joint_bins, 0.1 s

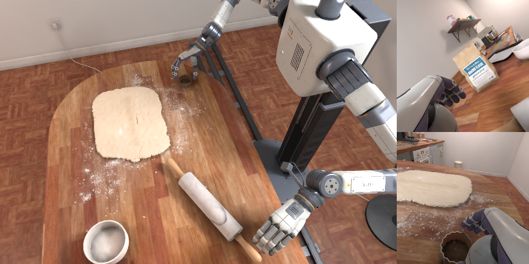R joints 23 78 -50 129 22 -39 97, 477 -249 40, 21 47 -85, 97 -24 11, 73, tips 15 7 126, 21 94 127, 4 96 126, -12 98 122, -28 98 105. L joints -45 52 43 128 14 -43 54, 441 537 131, 52 24 -82, -74 -34 -57, 62, tips 15 -8 124, 21 -85 125, 4 -85 125, -13 -85 122, -28 -88 109. Torso joints 747. Camera 674 707 949, -15 -56 -81, -96 27 -1

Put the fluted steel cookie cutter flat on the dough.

127 125 128 127 126 128 128 153 128 118 127 128 132 127 128 130 128 128 128 128 128 128 128 128 128 128 128 128 128 128 167 128 128 128 128 128 128 128 128 128 128 128 128 128 128 128 128
